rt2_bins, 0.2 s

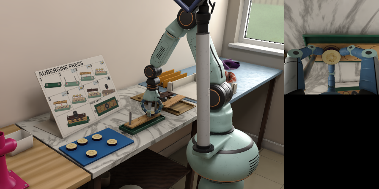R 335 29 33, 0 0 -100, 50 87 0, 46, tips 0 -32 135, 26 15 133, -27 15 134. Base. Camera -595 1218 721, 60 -72 -36, -75 -65 5

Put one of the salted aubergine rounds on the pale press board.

0 127 128 124 128 128 128 179 128 127 129 130 129 129 126 129 129 128 128 128
